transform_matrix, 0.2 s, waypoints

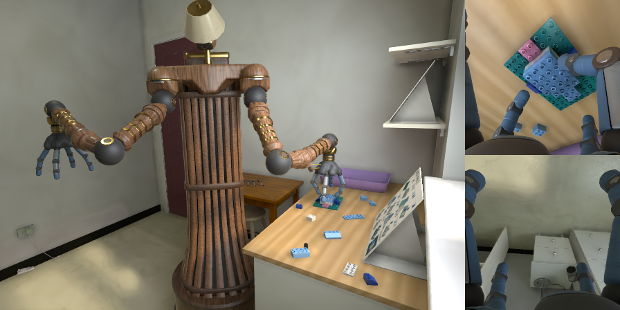R 230 -701 286, 0 0 -100, 98 17 0, 195, tips 0 -110 179, 109 0 179, 0 109 179, -109 0 179. L 199 606 72, 0 0 -100, -55 -83 0, 70, tips 0 44 178, 128 0 171, 0 -45 178, -128 0 171. Base. Camera 1487 -11 566, -98 8 -20, 9 100 -4
right matrix: -0.174 0.985 0.000 0.230 0.985 0.174 0.000 -0.701 0.000 0.000 -1.000 0.286; gripper: 0.195; thumb: 0.000 -0.110 0.179; index: 0.109 0.000 0.179; middle: 0.000 0.109 0.179; ring: -0.109 0.000 0.179
left matrix: 0.834 -0.552 0.004 0.199 -0.552 -0.834 0.002 0.606 0.002 -0.004 -1.000 0.072; gripper: 0.070; thumb: 0.000 0.044 0.178; index: 0.128 0.000 0.171; middle: 0.000 -0.045 0.178; ring: -0.128 0.000 0.171
base: 0.000 0.000 0.000

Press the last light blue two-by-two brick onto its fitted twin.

right matrix: -0.174 0.985 0.000 0.230 0.985 0.174 0.001 -0.701 0.001 0.000 -1.000 0.286
left matrix: 0.919 -0.395 0.005 0.195 -0.395 -0.919 0.000 0.629 0.004 -0.002 -1.000 0.077; gripper: 0.065; thumb: 0.000 0.039 0.179; index: 0.146 0.000 0.157; middle: 0.000 -0.041 0.179; ring: -0.146 0.000 0.157
